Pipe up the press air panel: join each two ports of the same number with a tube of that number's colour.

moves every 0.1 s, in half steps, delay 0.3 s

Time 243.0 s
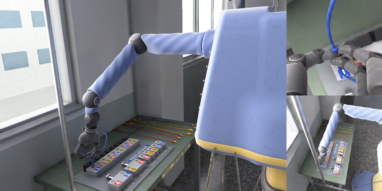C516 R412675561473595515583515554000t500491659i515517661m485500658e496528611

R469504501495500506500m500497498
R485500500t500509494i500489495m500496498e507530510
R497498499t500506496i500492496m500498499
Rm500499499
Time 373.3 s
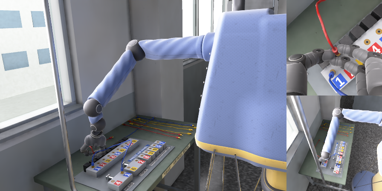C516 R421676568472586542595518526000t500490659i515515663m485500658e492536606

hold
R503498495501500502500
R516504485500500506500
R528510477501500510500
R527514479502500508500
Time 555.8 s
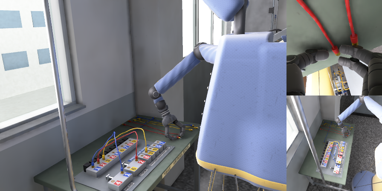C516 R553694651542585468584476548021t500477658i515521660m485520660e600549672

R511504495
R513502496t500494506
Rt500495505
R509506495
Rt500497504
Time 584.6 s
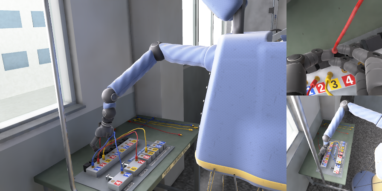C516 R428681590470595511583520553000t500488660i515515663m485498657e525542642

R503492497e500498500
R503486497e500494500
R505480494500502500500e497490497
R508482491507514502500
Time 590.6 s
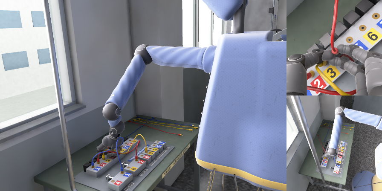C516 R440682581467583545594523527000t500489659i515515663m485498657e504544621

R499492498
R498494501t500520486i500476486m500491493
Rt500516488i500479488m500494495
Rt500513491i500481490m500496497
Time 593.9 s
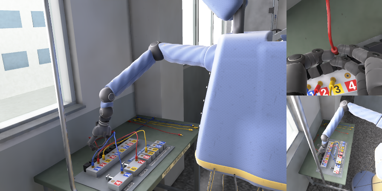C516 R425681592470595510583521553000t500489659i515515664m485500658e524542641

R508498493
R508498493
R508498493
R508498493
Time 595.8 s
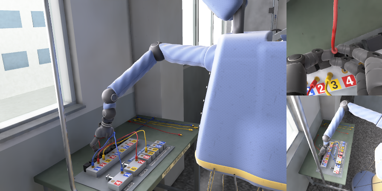C516 R428682590470595510582521553000t500488660i515515664m485499658e525542642

R506496494
hold
R506498494
hold
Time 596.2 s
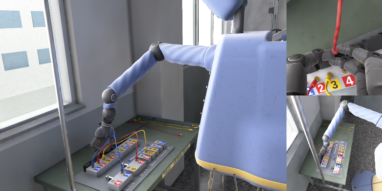C516 R428681590470595510582521553000t500489660i515515664m485498658e525542642

hold
R506494494
R506490494
R505484494
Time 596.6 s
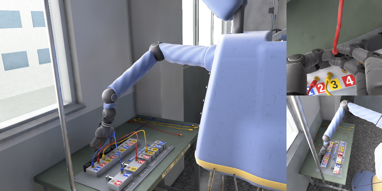C516 R428681590469595510582521553000t500489660i515515664m485498658e525542642

R505482494499504498500
R508484491506514500500t500520485i500480488m500487492e483488484
R510486491514526504500t500516488i500490494m500488494
R512486490520534504500t500514490i500492495m500490495
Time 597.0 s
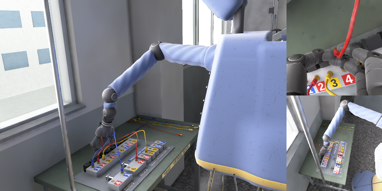C516 R429680589470595510583521552000t500494657i515502657m485500656e526541643

R514488490521536502500t500517488i500490494m500488494
R512488490520530502500t500519486i500488492m500487492
R508490493517524501500t500520485i500487492m500486492
R505492496510514499500
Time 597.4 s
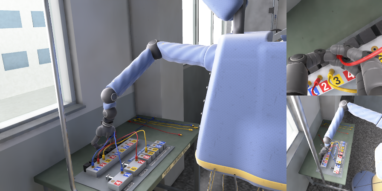C516 R431677588471592526591518537000t500494657i515501657m485500657e516539634

R503496497m500485492
Rt500517487i500488493m500487493
Rt500514490i500491495m500490495
hold
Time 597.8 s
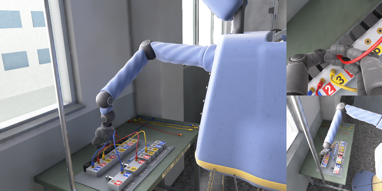C516 R433675588475589538595517525000t500494657i515501657m485500657e510538628

hold
hold
R482490503493510498500
R461484508484522497500
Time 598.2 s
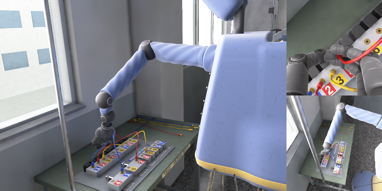C516 R433675588475589538596516525000t500494658i515501658m485500657e509538627

R446484508477530493500
R441488506470536491500t500516488i500490493m500489494
R438492503467542489500
R439498498465546488500t500517487i500488492m500487493e479540479
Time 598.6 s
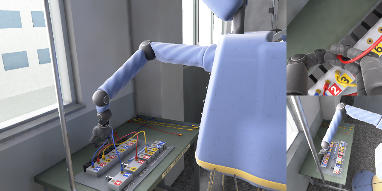C516 R427674589481593533598516512000t500494658i515501658m485500657e509540628

R440502496464546490500t500519485i500486491m500486492e480544483
R440502496463546495500t500520484i500486490m500485491
R444506496462546499500
R452512494463542501500
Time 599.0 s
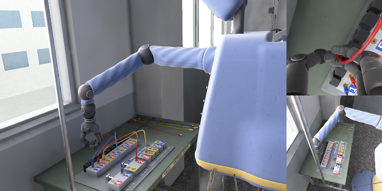C516 R414674589498599511597505476000t500494658i515501658m485500657e506548624

R458520492464540505500
R462526487465538509500
R467530487466536511500
R469532487466538513500
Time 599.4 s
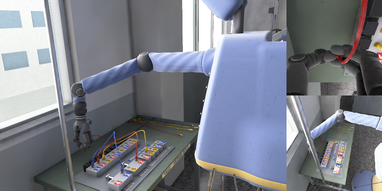C516 R401676587499598482583491445000t500495658i515501658m485500657e507561624

R472532486469536514500
R477530488473530515500
R487530492485518511500
R496528495495508506500
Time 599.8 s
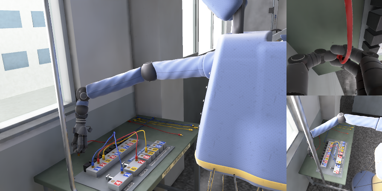C516 R393683584484590459566479428000t500495658i515501658m485500657e515577630

R498516494499502504500t500519485i500487491m500486492
Rt500516488i500489493m500488494
Rt500514490i500491495m500490495
hold
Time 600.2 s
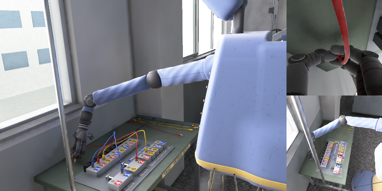C516 R390690583474584453558474423000t500495658i515501658m485500657e519585632

R503496497500500500500i500491494
Rt500515489
Ri500490494
R501496497
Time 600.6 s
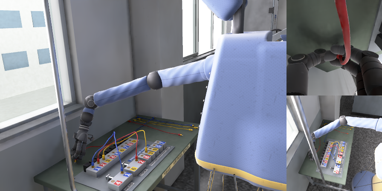C516 R390690583473584453558475423000t500494658i515501658m485500658e520586632

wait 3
Rt500511491i500494495m500493496
Rt500497497i500508499m500508500
Rt500480500i500519501m500519502
Rt500474502i500526502m500524502
Ri500524502m500524503
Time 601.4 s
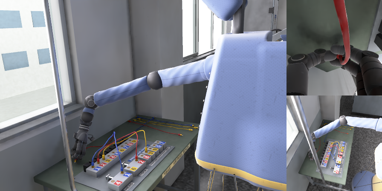C516 R390690583474584453558475423000t500494658i515501658m485501657e520585632

Ri500520501m500521502
Ri500514500m500516501
Ri500509500m500511500
Rt500500499
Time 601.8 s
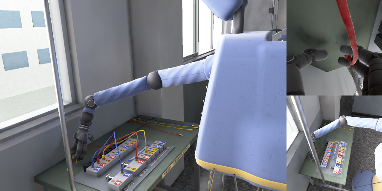C516 R390690583474584453558475423035t500470659i515527660m485526659e520585632

Ri500500499m500501500
Ri500497499m500498500
Ri500496500m500496501
Ri500495500m500495500
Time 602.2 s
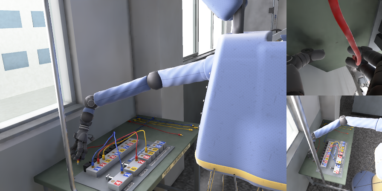C516 R390690583474584453558475423049t500468659i515539660m485539660e520585632

Ri500495500m500495500
Ri500495500m500496500
Ri500496500m500496500
Ri500497500
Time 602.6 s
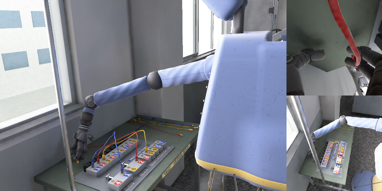C516 R390690583474584453558475423044t500468658i515534660m485535660e520585632

hold
Rm500499501
hold
hold
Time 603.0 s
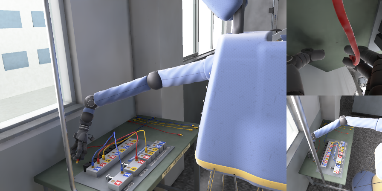C516 R390690583474584453558475423040t500468658i515530660m485530660e520585632

hold
hold
hold
hold
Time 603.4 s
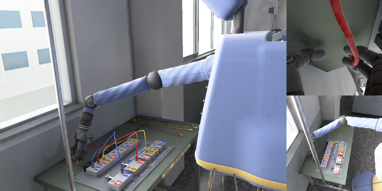C516 R390690583474584453558475423039t500468658i515529660m485530660e520585632

R502498499i500501500m500501500
hold
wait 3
Ri500515499
Ri500523504
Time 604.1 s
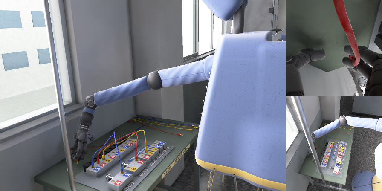C516 R390690583474584453558475423040t500468658i515530660m485530660e520586632

Ri500523504
Ri500521502
Ri500518501
Ri500514501
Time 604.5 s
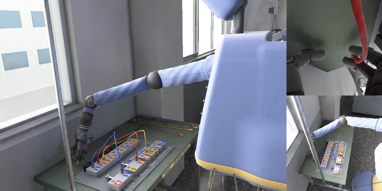C516 R390690583474584453558475423050t500468658i515550664m485531660e520586632

Ri500511502
Ri500509502
Ri500497506
Ri500491507
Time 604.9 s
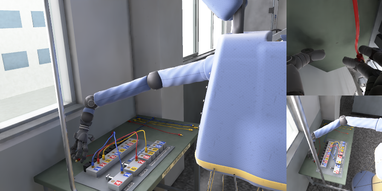C516 R390690583474584453558475423059t500468659i515569666m485531660e520586632

Ri500491507
Ri500496506
Ri500500504
Ri500504503
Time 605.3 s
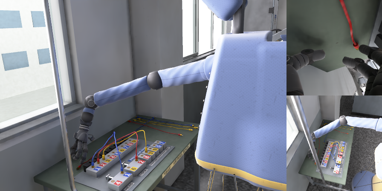C516 R390690583474584453558475423057t500468659i515565673m485531660e520586632

R501496496t500497502i500494503m500498500
R504494486506496498500t500502500i500484502m500495500
R510490472511490495500t500505500i500486501m500495500
R518484450519482492500t500505499i500489500m500495500
R527484431527476492500i500489494m500495500
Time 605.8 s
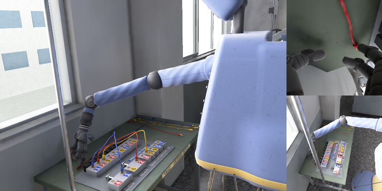C516 R390690583474584453559475423057t500467659i515564678m485530660e519585632

R526484435514476498500i500488491m500495500
R523488451489480504500t500492505i500487485
R516492476479488507500t500488507i500488487
R509496489479494507500t500490505i500490491
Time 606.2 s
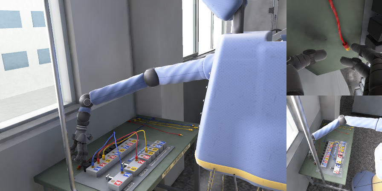C516 R395687571484591462569483429040t500472659i515546675m485524660e513578628

R503498495487498504500i500490496
R499498496494500502500i500494499
Ri500495500
Ri500495500
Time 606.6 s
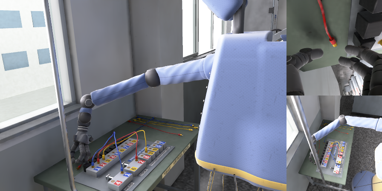C516 R398687567484585450575478438042t500461665i515530661m485521660e517582631

Ri500495500
Rt500508494i500498499m500497499
Rt500504494i500499500m500499500
Rt500510495i500499500
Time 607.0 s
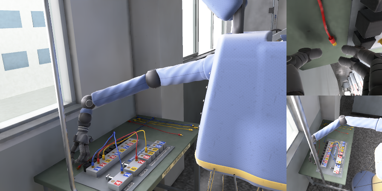C516 R397686566483584449575477438040t500460665i515523660m485521660e517583631

R501498497t500510498m500501500
hold
Rt500506500
Rt500502499i500498499m500498499
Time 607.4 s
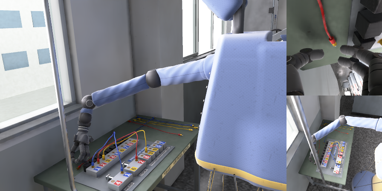C516 R397686566483584449575477438030t500468659i515521660m485520660e517583631

Rt500501500i500500501m500501500
Rt500503499i500498499m500498499
Rt500509496i500493497m500493497
Rt500502500i500501500m500501500
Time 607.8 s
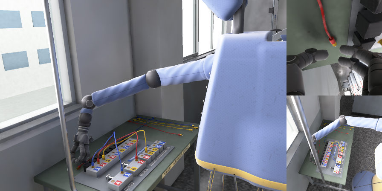C516 R397686566483584449575477438021t500476658i515520660m485520660e517583631

Ri500502501m500503501
Ri500504502
Rm500502501
hold
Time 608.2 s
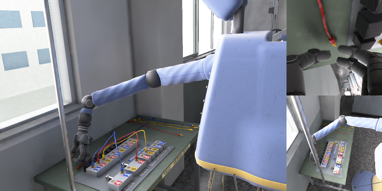C516 R397686566483584449575477438017t500480657i515519659m485519659e517583631

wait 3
R495506497
R489514497500502500500
R491516499
R496514499
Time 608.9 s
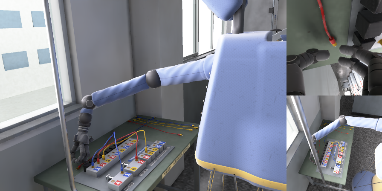C516 R397687566483584448575477438019t500478658i515520660m485520660e517583630

R499512498
R497512499
R494510500
R491510499
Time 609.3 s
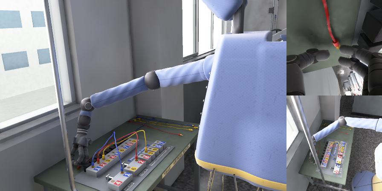C516 R395691567483584448574477437019t500478658i515520660m485520660e515585628

R492510500
R494508502
R497502499
Rt500499501
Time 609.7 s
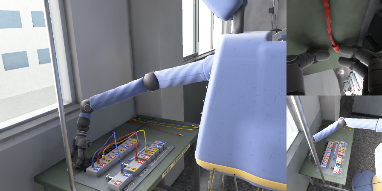C516 R393694567483584448574477437020t500478658i515520660m485520660e513586626

hold
Rt500498501
hold
R502498499
R501496502
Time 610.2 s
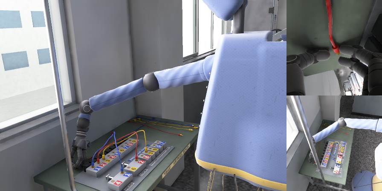C516 R393694567482584449574477437019t500479658i515520660m485520660e513586625

R501500502t500498501
R501502497t500498501
R503502497t500498502
hold
hold
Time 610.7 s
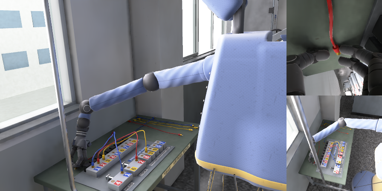C516 R393694568482584449574477437020t500478658i515520660m485520660e513586625

hold
Rt500504501i500495500m500495500
Rt500505500
Ri500495500m500495500
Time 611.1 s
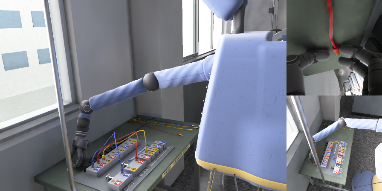C516 R393694568482584449574477437020t500478658i515520660m485520660e513586625

Rt500504500i500495500m500495500
Rt500503500m500495500
Rt500503500i500495500m500495500
Rt500504500m500495500
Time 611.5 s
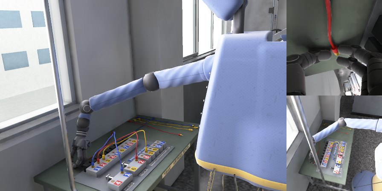C516 R393694568483584449574477437010t500483659i515517660m485515660e513586625

Rt500504500i500496501m500495500
Rt500499500i500500501m500501500
Rt500507495i500493497m500495497
Rt500515488i500486492m500489492
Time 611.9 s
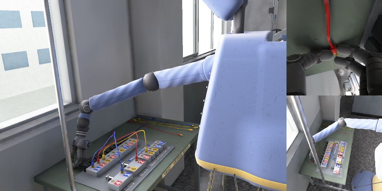C516 R393694568483584449574477437003t500487659i515515660m485509660e513586625

Rt500521484i500481489m500484489
Rt500518487m500489493
Rt500518488i500479490m500490495
hold
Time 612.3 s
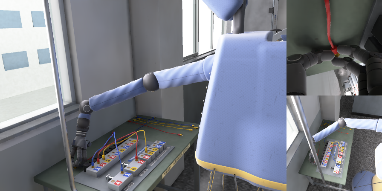C516 R393694568483584449574477437000t500490657i515515659m485501655e513586625

Ri500479489
R501502497t500518487
Rt500509494i500488495m500496497
Rt500499500i500499500m500500499
Rt500498500i500501500m500502500
Rt500497500i500503500m500503500
